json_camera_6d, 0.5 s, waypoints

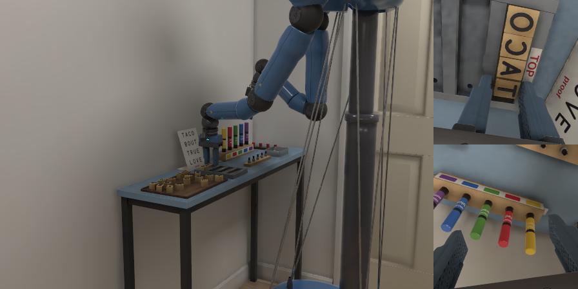R 156 -147 2442, -24 89 38, -11 36 -93, 94. L -23 77 2276, 3 97 24, -86 -9 50, 33. Base. Camera 531, 0 -98 -18
{"right": {"position": [0.156, -0.147, 2.442], "rotation": [0.965, 0.263, -0.007, -0.106, 0.363, -0.926], "gripper": 0.094}, "left": {"position": [-0.023, 0.077, 2.276], "rotation": [-0.504, 0.222, -0.835, -0.863, -0.091, 0.497], "gripper": 0.033}, "base": [0.000, 0.000, 0.000]}

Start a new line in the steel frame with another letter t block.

{"right": {"position": [0.156, -0.147, 2.442], "rotation": [0.965, 0.263, -0.007, -0.106, 0.363, -0.926], "gripper": 0.094}, "left": {"position": [-0.023, 0.058, 2.267], "rotation": [-0.504, 0.221, -0.835, -0.863, -0.094, 0.496], "gripper": 0.033}, "base": [0.000, 0.000, 0.000]}
